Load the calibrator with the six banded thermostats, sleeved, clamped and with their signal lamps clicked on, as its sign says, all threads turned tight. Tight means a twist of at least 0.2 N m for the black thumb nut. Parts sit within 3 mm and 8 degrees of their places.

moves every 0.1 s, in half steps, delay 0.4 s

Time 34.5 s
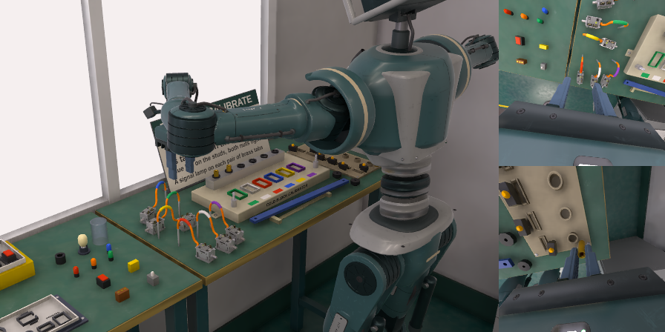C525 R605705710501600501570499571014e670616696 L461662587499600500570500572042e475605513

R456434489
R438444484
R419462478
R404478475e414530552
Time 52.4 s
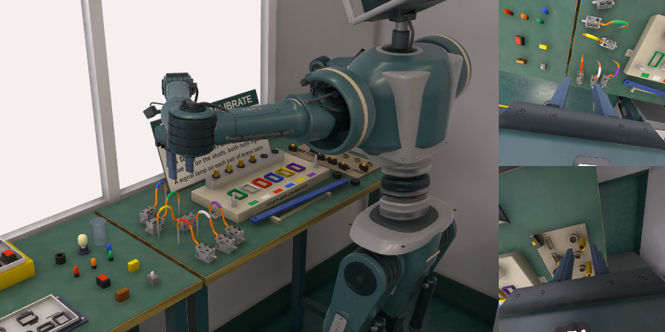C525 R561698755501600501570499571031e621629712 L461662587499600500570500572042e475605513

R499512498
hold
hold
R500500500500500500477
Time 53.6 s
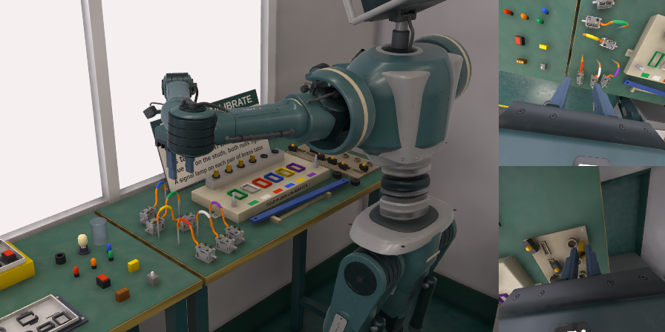C525 R562705755501600501570498571014e620631711 L461662587499600500570500572042e475605513

R498444496
R490428489
R481430476
R462438456
R446452438
R434472423
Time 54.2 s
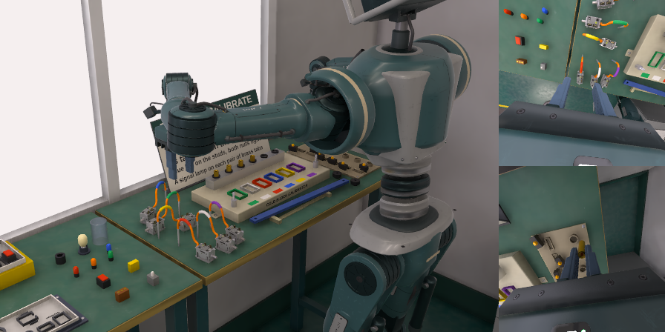C525 R561695754501600501570498571014e622627712 L461662587499600500570500572042e475605513

R429490417500500500500
R429498417
R430500414
R428500415
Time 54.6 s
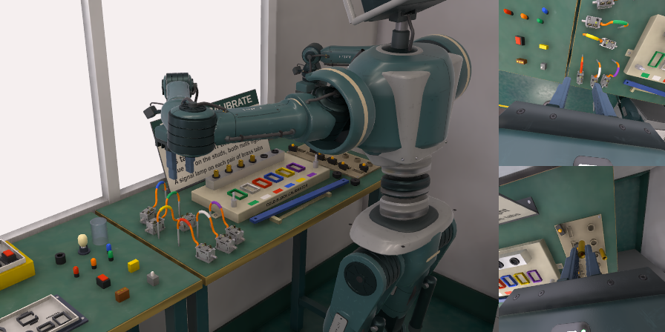C525 R549684741501600501571499571014e618624713 L461662587499600500570500572042e475605513

R429500417
R428500415
R431500416
R434502423
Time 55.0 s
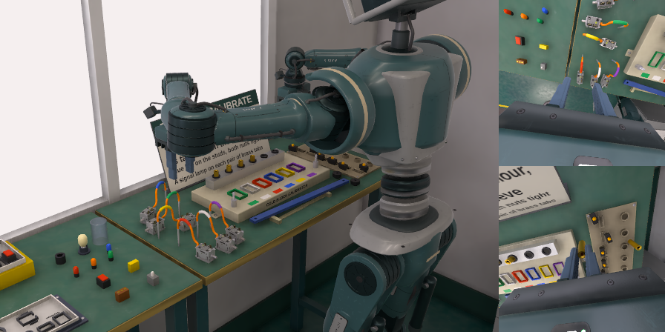C525 R534684722501600502571498571014e607626711 L461662587499600500570500572042e475605513

R446506438
R465516457
R482524478
R494518492
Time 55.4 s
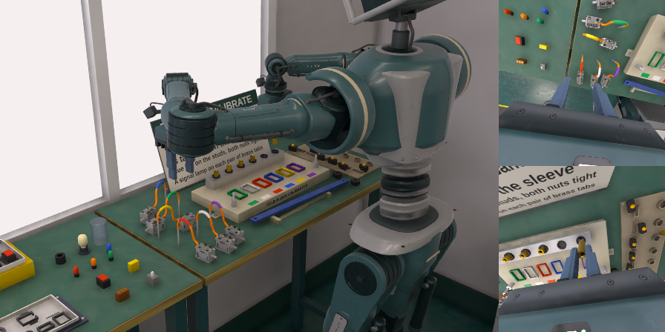C525 R518684704501600502571498571014e592627707 L461662587499600500570500572042e475605513

hold
R500500500
hold
hold
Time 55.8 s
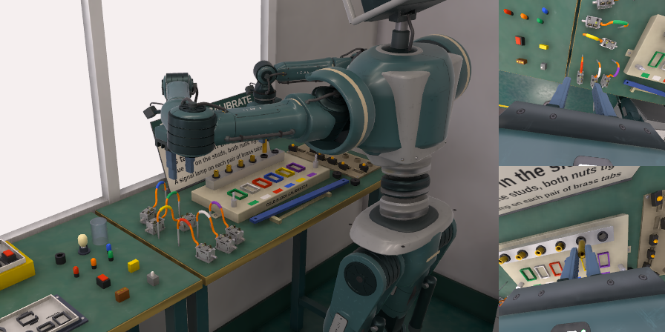C525 R513688698501600502571498571014e587629704 L461662587499600500570500572042e475605513

hold
R500502500
R500506500
R499512498
R499512498
R500510500
R500510500
R500512500
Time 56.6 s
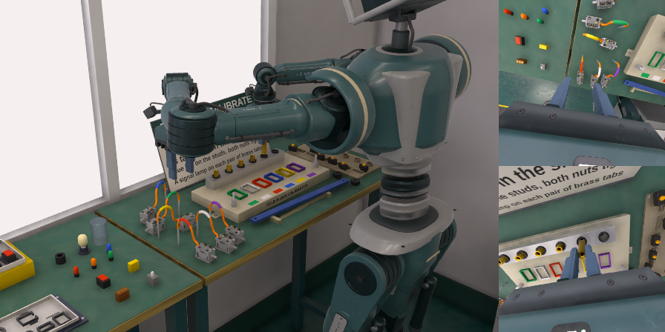C525 R513689698500600501571499571014e587630704 L461662587499600500570500572042e475605513

R500510500
R499510498
R499512498
R500512500
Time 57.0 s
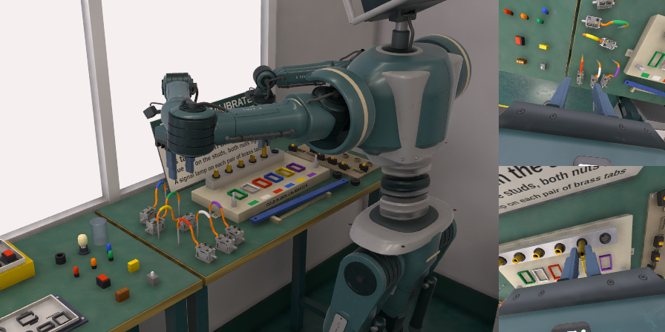C525 R513692698501600502570498571014e587631703 L461662587499600500570500572042e475605513

R500510500
R500510500
R500510500
R500512500
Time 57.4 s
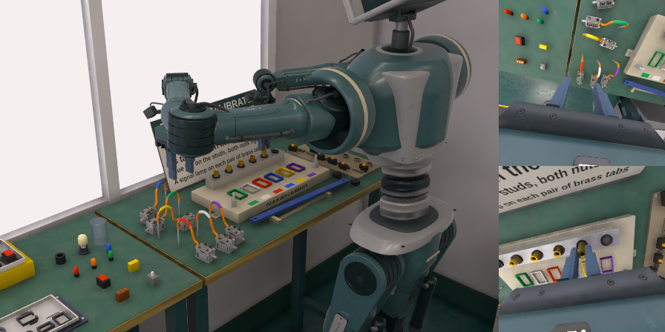C525 R513694698501600502570498571014e587632703 L461662587499600500570500572042e475605513

R500512500
R500510500
R500506500
hold
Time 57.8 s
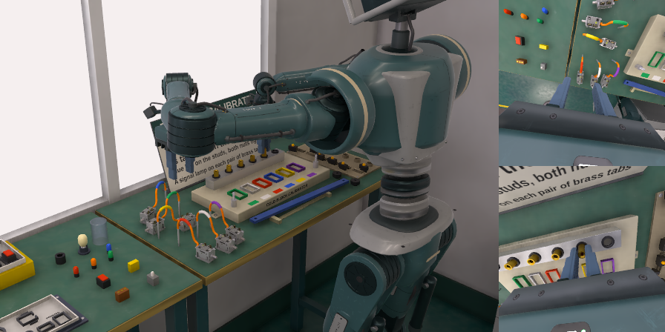C525 R513697698501600502570498571014e587633703 L461662587499600500570500572042e475605513

hold
R500502500500500500517
hold
hold
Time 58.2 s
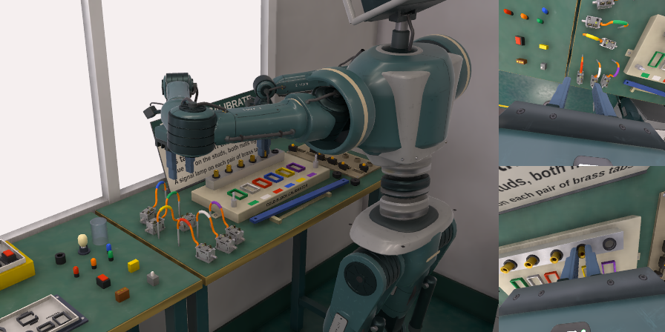C525 R513698698500600502570499571014e587634702 L461662587499600500570500572042e475605513

hold
hold
hold
R503474501
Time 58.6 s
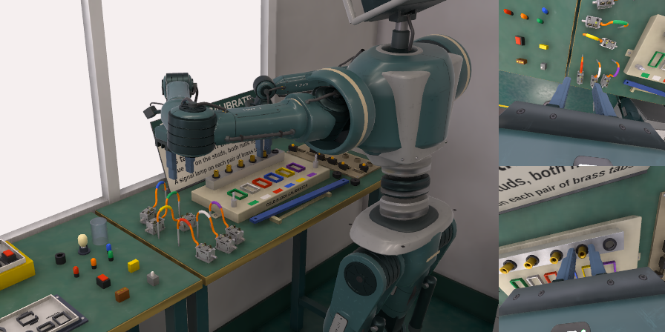C525 R513699698500600502570499571031e587634702 L461662587499600500570500572042e475605513

R510450506
R534452523
R559470542
R577484555
R583494559
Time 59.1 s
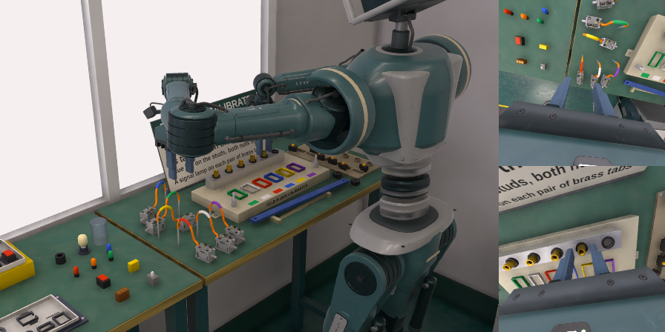C525 R514693699500600502570499571031e588632704 L461662587499600500570500572042e475605513

R586500559
R586502559
R587502561
R587500561
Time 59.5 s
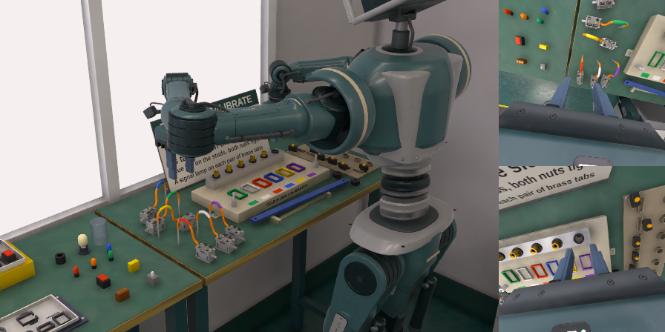C525 R529689709500600502571499571031e604629710 L461662587499600500570500572042e475605513

R587500561
R583500559
R583502559
R583508557
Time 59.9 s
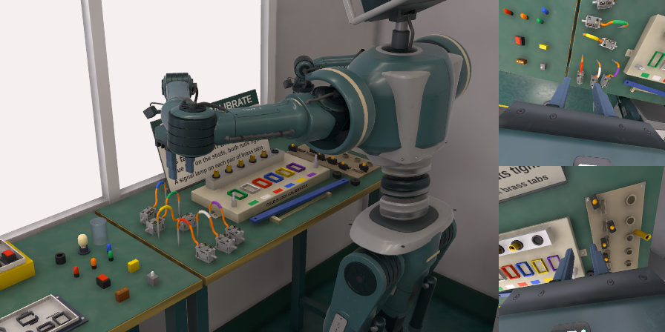C525 R549689723500600501571499571031e622627712 L461662587499600500570500572042e475605513

R570524550
R550536537
R529538521
R513534507
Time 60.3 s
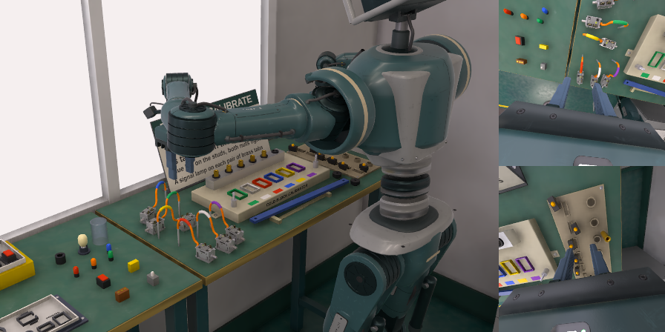C525 R567690736501600501570499571031e637625711 L461662587499600500570500572042e475605513

R503520501
R500506500
hold
hold
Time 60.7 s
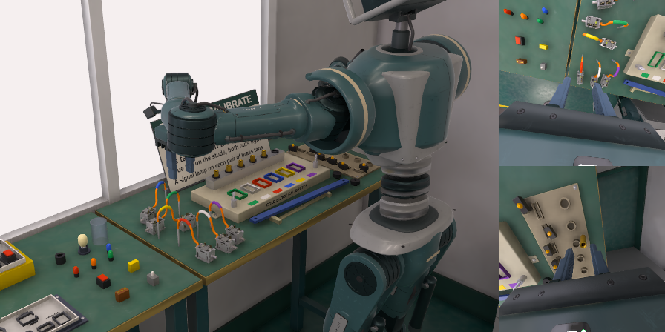C525 R575697741501600501570499571031e641626710 L461662587499600500570500572042e475605513

hold
R499514503
R499528503
R501532502
R501524502
R500512500
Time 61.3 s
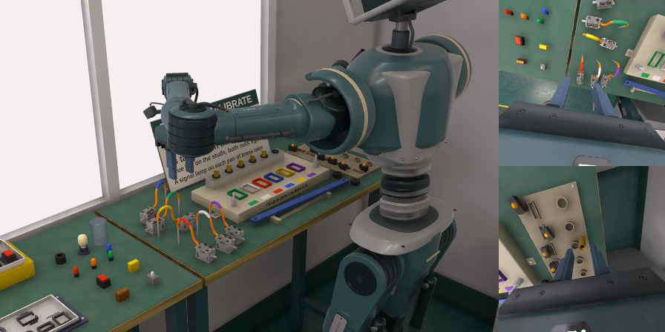C525 R575698741501600501570499571031e641626710 L461662587499600500570500572042e475605513

hold
hold
R500500500500500500477
hold
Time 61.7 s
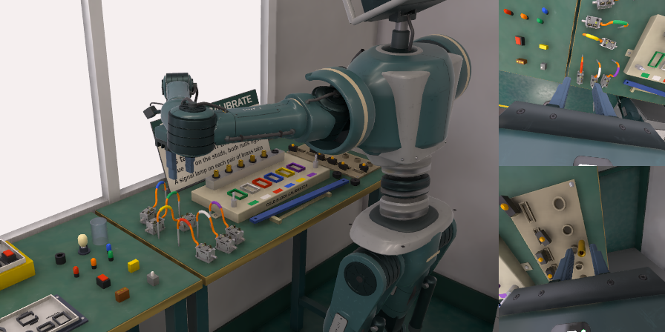C525 R575704742501600501570498571031e640629710 L461662587499600500570500572042e475605513

hold
hold
hold
hold
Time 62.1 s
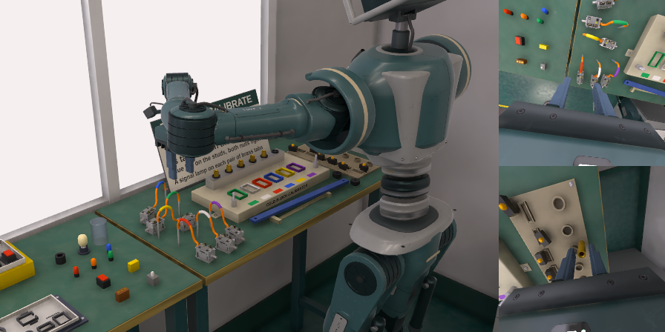C525 R575705742501600501570498571017e640629710 L461662587499600500570500572042e475605513

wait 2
R499476498
R496452497
R490436494
R481432489
R464438478
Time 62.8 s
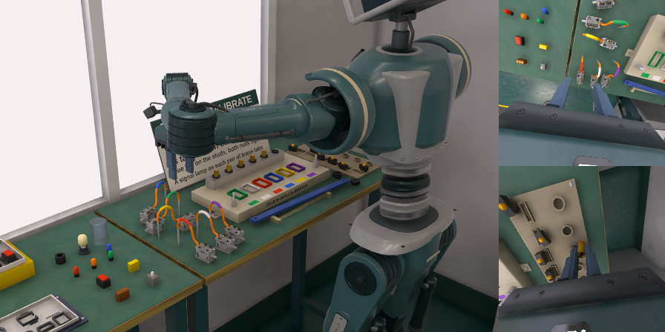C525 R575704741501600501570498571014e640628710 L461662587499600500570500572042e475605513

R447448466
R433466456
R420482449e440498510
R417494446
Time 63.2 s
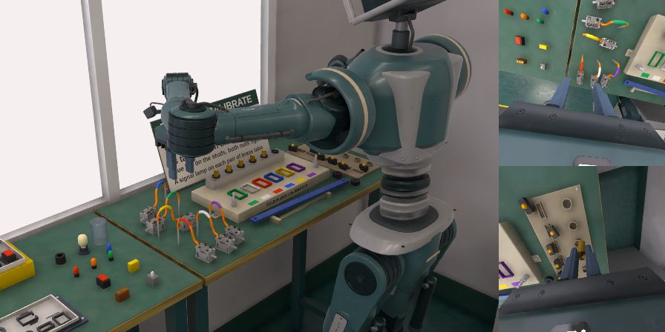C525 R572690740501600501571499571014e639624711 L461662587499600500570500572042e475605513

R417500446
R417502446
R417500446
R417498446
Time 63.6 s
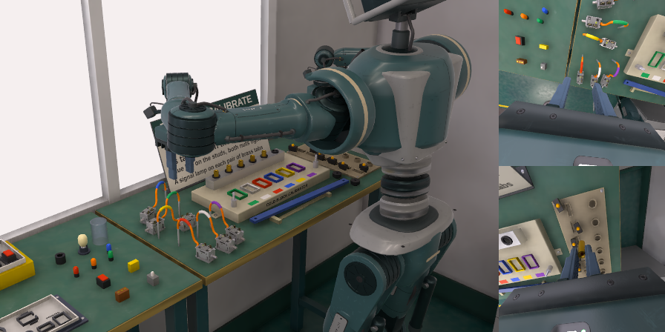C525 R556684730501600501570498571014e627624713 L461662587499600500570500572042e475605513

R419500447
R429504453
R443510462
R463516476
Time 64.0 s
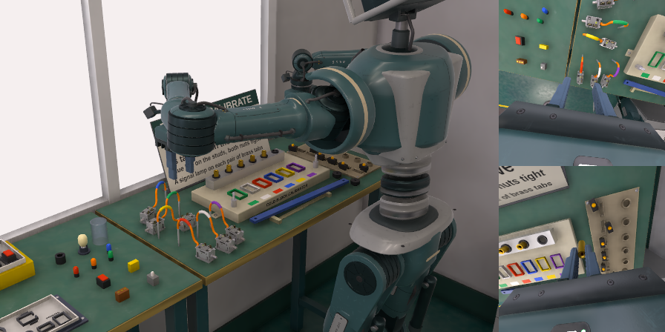C525 R538684717501600501571498571014e610626712 L461662587499600500570500572042e475605513

R482522487
R494516496
hold
R500498500
